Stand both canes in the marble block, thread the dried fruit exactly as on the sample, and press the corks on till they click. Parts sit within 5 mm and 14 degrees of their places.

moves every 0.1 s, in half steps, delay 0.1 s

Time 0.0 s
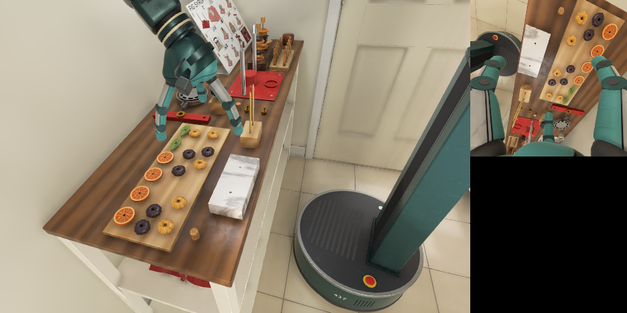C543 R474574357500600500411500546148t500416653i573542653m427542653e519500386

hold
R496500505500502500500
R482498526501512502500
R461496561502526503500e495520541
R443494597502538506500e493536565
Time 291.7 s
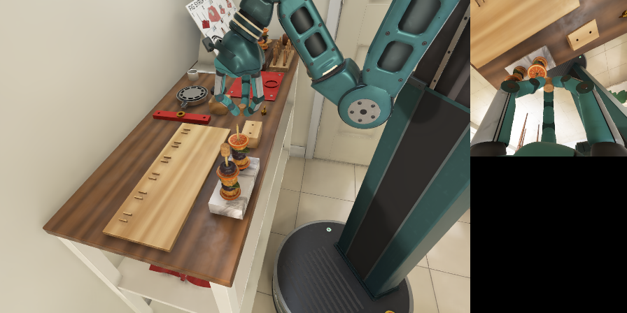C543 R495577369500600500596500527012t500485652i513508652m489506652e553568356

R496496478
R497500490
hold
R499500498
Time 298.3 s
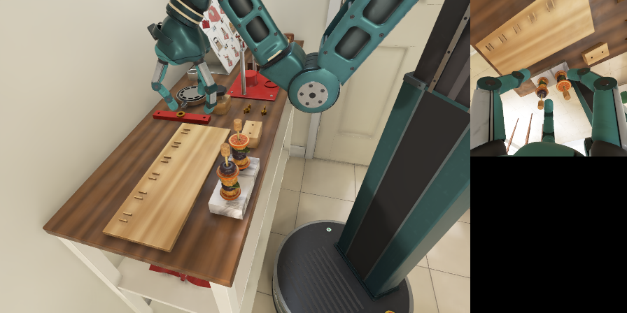C543 R470570369501600500596499527070t500457652i538522652m463521652e530561362

hold
hold
hold
hold
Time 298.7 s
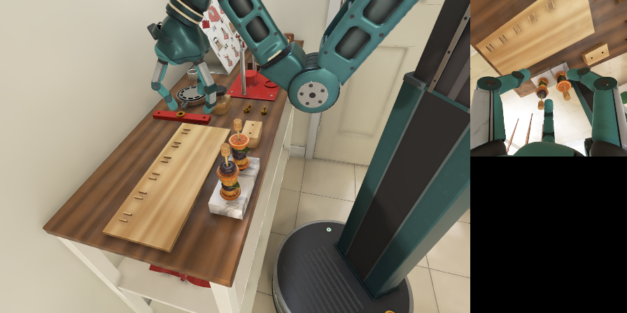C543 R470570370500600500596500527070t500457652i538522652m463521652e530561362

hold
hold
hold
hold
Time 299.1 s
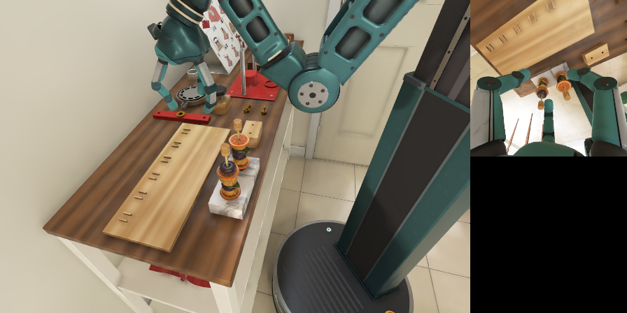C543 R470570370500600500596500527070t500457652i538522652m463521652e530561362

done
